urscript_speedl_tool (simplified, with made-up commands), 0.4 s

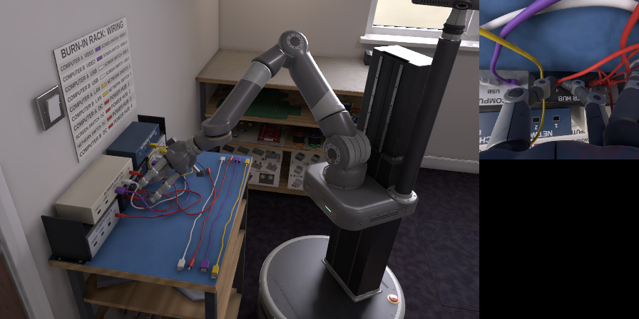R -272 721 1054, -78 62 0, -5 -6 -100, 4, tips 0 -16 174, 30 125 157, 0 12 177, -30 127 155. Base. Camera 756, 1 52 85, 100 -3 0

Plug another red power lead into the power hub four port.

speedl(in_tool([-0.017, -0.004, 0.028, 0.00, 0.00, 0.00]), a=5)
rq_move(255)
set_thumb([0.000, 0.000, 0.000])
set_index([0.000, 0.000, 0.000])
set_middle([0.000, 0.000, 0.000])
set_ring([0.000, 0.000, 0.000])
set_base([-0.001, 0.000, 0.000])
